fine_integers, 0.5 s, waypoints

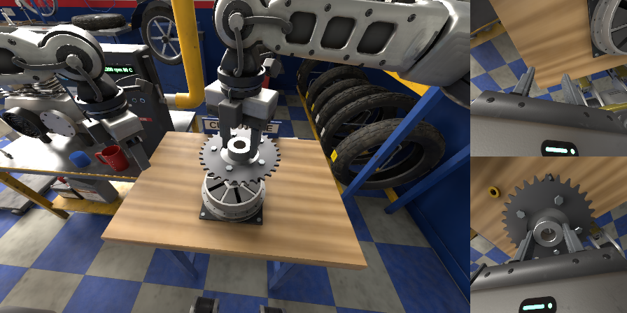R 383 29 192, 0 0 -100, -38 -93 0, 52. L 364 261 151, 0 0 -100, -55 -83 0, 52. Base. Head 6 45. Camera 121 10 427, 70 8 -71, 11 -99 0
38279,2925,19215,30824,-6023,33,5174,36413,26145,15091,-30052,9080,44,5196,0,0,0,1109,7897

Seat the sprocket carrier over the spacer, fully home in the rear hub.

38411,4298,14680,30763,-6471,-58,3707,36439,26104,15185,-30050,9078,21,5196,0,-4,0,1078,7898
